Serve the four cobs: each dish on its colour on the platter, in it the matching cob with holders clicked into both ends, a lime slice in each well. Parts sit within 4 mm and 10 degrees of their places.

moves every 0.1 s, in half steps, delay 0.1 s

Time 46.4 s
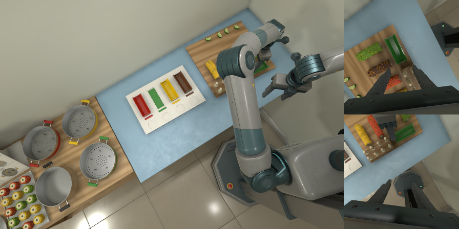C575 R601713326500600500598500481072e674603330 L594743386500600498518499402076e543640329

L571526523504466499500
L537512512
L517504504502492499500
hold
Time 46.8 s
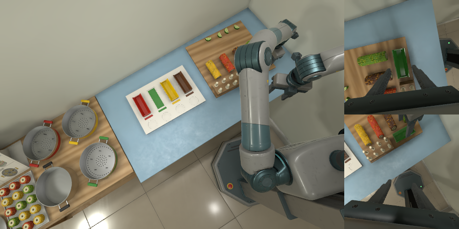C575 R601713326500600500598500481072e674603330 L608749391499600499540500408076e556644335

hold
hold
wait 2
L499498496
L499496496
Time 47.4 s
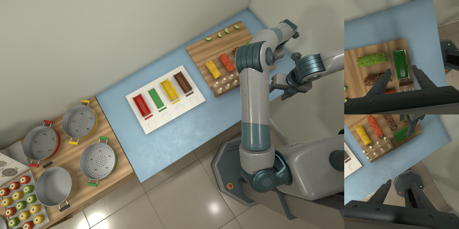C575 R601713326500600500598500481072e675603330 L609749391500600499541500409076e557645335

hold
hold
hold
L499516498
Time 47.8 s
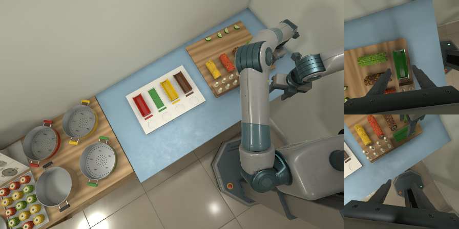C575 R601713326500600500598500481072e675603330 L609749391500600499541500409076e556644335

L497536500502498499500
L494564500e484554524
L496580501503496500500e484568530
L494580500e487566527
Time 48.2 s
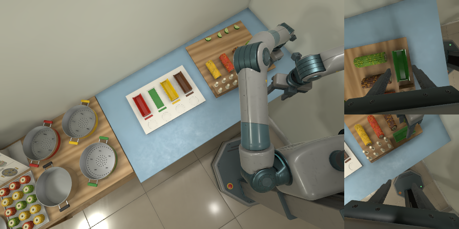C575 R601713326500600500598500481072e675603330 L608756391500600500541500409076e556647336

L499564498e497550521
L500538497500500500500e503530513
hold
hold
